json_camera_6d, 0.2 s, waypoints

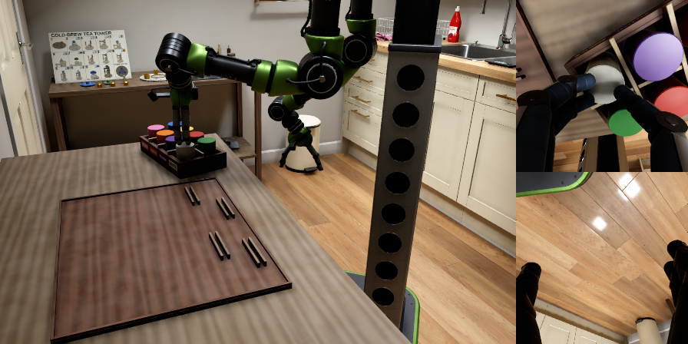R 162 -27 1718, 8 85 52, -93 -12 34, 126, tips 0 -75 146, 12 74 147, -12 74 147. L -196 -93 1214, 0 93 37, 0 -37 93, 19, tips 0 21 149, 12 -15 147, -12 -15 147. Base. Camera 1308, 0 -92 -39
{"right": {"position": [0.162, -0.027, 1.718], "rotation": [-0.351, 0.507, -0.787, -0.933, -0.120, 0.339], "gripper": 0.126, "thumb": [0.000, -0.075, 0.146], "index": [0.012, 0.074, 0.147], "middle": [-0.012, 0.074, 0.147]}, "left": {"position": [-0.196, -0.093, 1.214], "rotation": [-1.000, 0.003, -0.003, -0.004, -0.369, 0.929], "gripper": 0.019, "thumb": [0.000, 0.021, 0.149], "index": [0.012, -0.015, 0.147], "middle": [-0.012, -0.015, 0.147]}, "base": [0.000, 0.000, 0.000]}

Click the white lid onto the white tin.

{"right": {"position": [0.162, -0.027, 1.718], "rotation": [-0.351, 0.507, -0.787, -0.933, -0.121, 0.338], "gripper": 0.126, "thumb": [0.000, -0.075, 0.146], "index": [0.012, 0.074, 0.147], "middle": [-0.012, 0.074, 0.147]}, "left": {"position": [-0.196, -0.094, 1.214], "rotation": [-1.000, 0.002, -0.004, -0.005, -0.367, 0.930], "gripper": 0.018, "thumb": [0.000, 0.018, 0.145], "index": [0.012, -0.016, 0.147], "middle": [-0.012, -0.016, 0.147]}, "base": [0.000, 0.000, 0.000]}
